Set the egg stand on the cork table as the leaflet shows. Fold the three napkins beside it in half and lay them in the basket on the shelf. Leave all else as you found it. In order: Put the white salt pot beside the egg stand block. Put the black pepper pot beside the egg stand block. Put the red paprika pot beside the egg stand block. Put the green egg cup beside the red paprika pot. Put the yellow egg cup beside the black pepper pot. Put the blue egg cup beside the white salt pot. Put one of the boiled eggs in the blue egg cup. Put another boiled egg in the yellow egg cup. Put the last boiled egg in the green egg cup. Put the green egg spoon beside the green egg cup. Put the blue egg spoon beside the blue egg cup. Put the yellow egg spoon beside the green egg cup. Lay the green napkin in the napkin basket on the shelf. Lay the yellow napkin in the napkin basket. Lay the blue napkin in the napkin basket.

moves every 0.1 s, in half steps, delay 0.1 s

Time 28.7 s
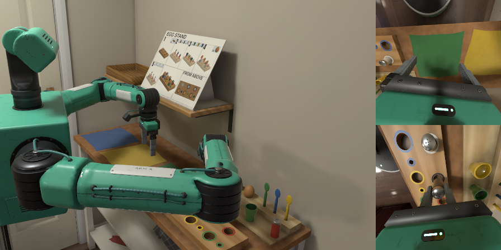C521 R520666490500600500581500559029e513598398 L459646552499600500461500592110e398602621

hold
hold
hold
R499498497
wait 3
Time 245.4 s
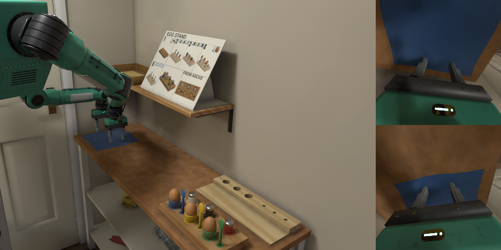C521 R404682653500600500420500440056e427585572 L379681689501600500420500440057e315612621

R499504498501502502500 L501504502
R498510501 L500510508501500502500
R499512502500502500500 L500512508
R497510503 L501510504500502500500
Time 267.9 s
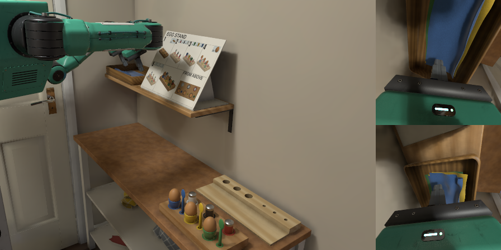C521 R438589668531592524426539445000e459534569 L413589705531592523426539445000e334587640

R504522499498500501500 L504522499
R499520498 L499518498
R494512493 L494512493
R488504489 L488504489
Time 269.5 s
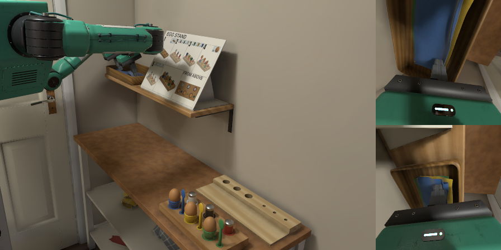C521 R431595663530592523426538445000e460537568 L406594700530592523426538445000e329594637

R491496490 L489496491
R488496489 L489496491
R488496489 L488496489
R491496490 L491496490
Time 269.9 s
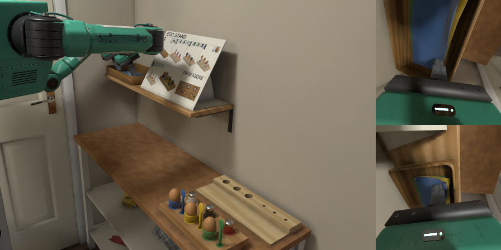C521 R429595661530592523426538445000e460537568 L404594698531592523426538445000e327595636

R494498493 L494496493
hold
hold
hold
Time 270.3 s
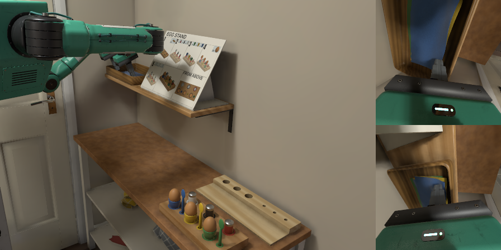C521 R428594661530592523426538445000e460537568 L402594697530592523426538445000e326596636

hold
R499488496 L499488496
R497478497502500499510 L499478496501500498510
R495470497503500497506 L497472497503500495506
R494468495503500495500 L494470495503500495509
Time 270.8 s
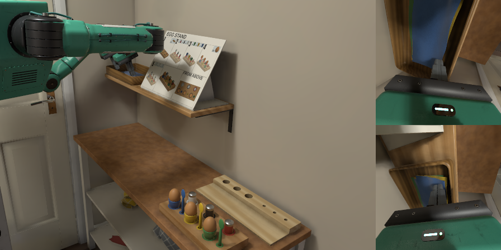C521 R428592661531592523426538445010e460536568 L402592697531592523426539445001e327596636

R492466494503500495508 L492468494505500494500
R487468491504500493523 L488468493505500494522
R480466489507500490500e495476506 L480468489508500491500
R477466486511500486515 L475468485511500486514
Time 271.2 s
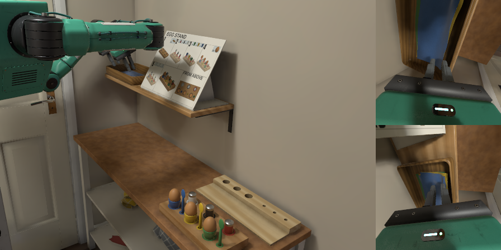C521 R426586660535590526428543446024e460533568 L401585696535590526428543446025e326596637

R475466484511500486500 L474468483511500486500
R475470485509500489506 L477472486509500487506e479512498
R482476489506502492500 L482478489505500490500
R490486493504502493500 L487486491505500494500
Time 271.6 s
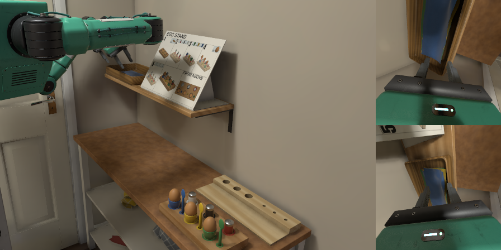C521 R421579657543584533433554450045e459528569 L395579693544584532433554450045e321600635

R494492495 L494492495
hold
hold
hold
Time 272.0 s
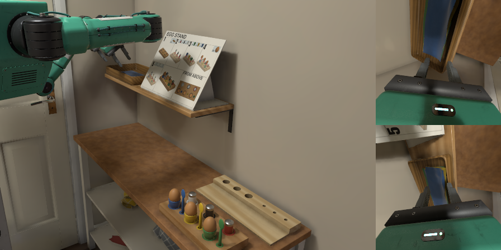C521 R419577656546582534434557451045e458526570 L393577693546582534434557451045e320601635

hold
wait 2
R495500489502500499505 L495498489501500498505
R488500481503500497514 L488500479503500495514
R481500470505500494500 L481500470505500494500
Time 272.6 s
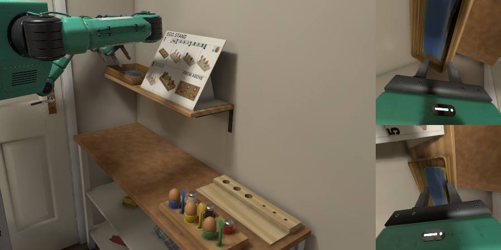C521 R419577656546582534434557451050e459526569 L393577692546582534435558451051e319601634

R477502463506500492513 L477500463507500494513
R473506456505500490500 L473504456508500491500
R471510452505500490511e497500503 L471510452507500490511
R474520453506500492500e497506503 L474520453506500492500
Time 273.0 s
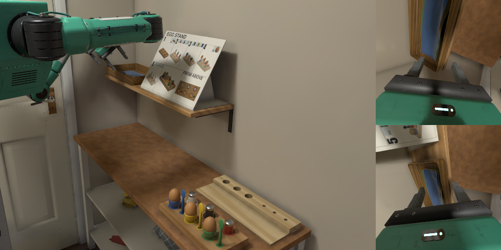C521 R414578649550578538438563454072e459527569 L388578685551577538438563454072e314608629

R477532457503500495505e499518502 L479532456503500497505
R485546463498500501500e504530499 L487544462499502502500
R491552469495500506506e507530494 L491552469495502506506
R496556472494500508500 L494556473493500506500
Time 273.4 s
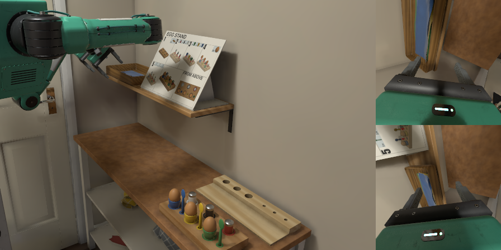C521 R409585640553575540440566455088e459530569 L383585676553575540440566455089e307615619

R497556474496500507505 L497554474495500506505
R497558474495500506500 L497556474496500507500
R494556473493500506505 L497556474496500507505e477512471
R495554474496500507500 L497556474495500506500e477510471
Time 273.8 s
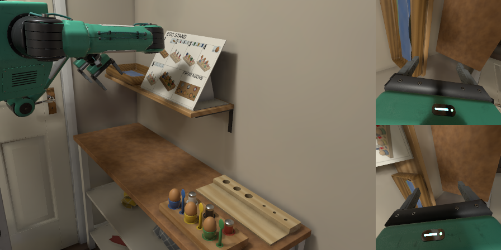C521 R408598634549579537437561453099e461537567 L382597670549579537437561453100e303621613

R497554476496500507504 L495554476495500506504
R498550480495500506500 L496548478495500506500
R497540484497500505500 L499540482497500505500
R498530486 L498528486497500505500
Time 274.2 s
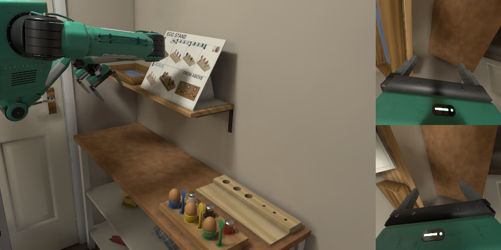C521 R408610630545583534434556450108e462545565 L382609666546582534434557451109e298624606

R499518488499500502500 L497518490
R498508492 L498508494
L499502496
hold
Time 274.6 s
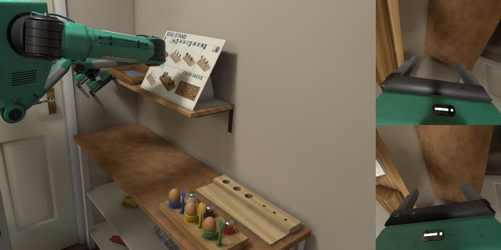C521 R407615628543584533433554450108e462548564 L381614664544584533433555450109e296625604

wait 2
E493500
E472501
E440503
E407504
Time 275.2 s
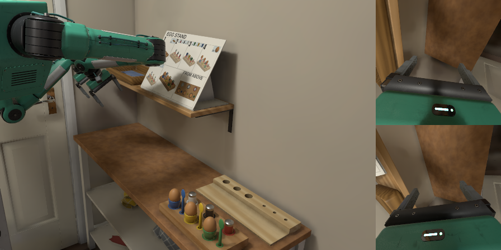C521 R407614628543584533433554450108e462548564 L381614664544584533433555450109e296625603

E380506
E362506
E358506
E366506
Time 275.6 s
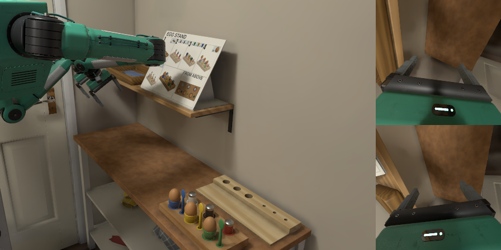C521 R407614628543584533433554450108e462548564 L381614664544584533433555450109e296625604

E387505
E418504
hold
hold
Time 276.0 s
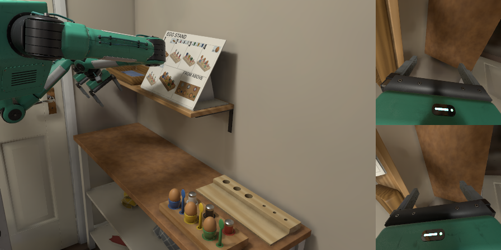C521 R407614628543584533433554450108e462548564 L381614664544584533433555450109e296625604

hold
hold
hold
hold
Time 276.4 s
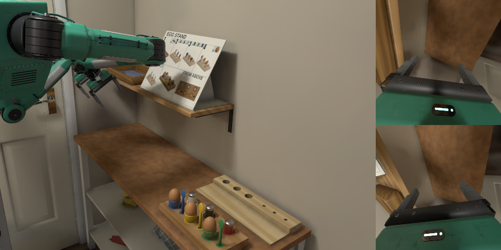C521 R407614628543584533433554450108e462548564 L381614664544584533433555450109e296625604

hold
hold
hold
hold
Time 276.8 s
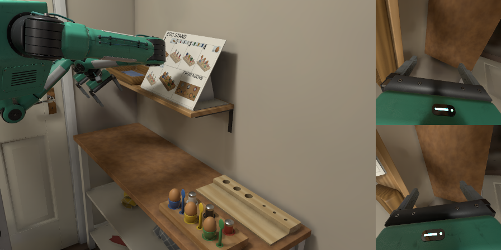C521 R407614628543584533433554450108e462548564 L381614664544584533433555450109e296625604

hold
hold
hold
hold
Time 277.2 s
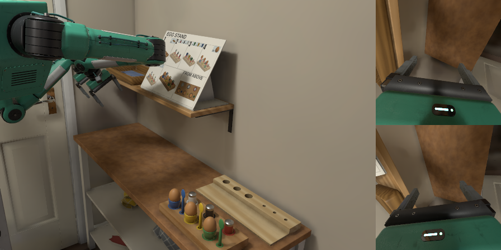C521 R407614628543584533433554450108e462548564 L381614664544584533433555450109e296625604

done
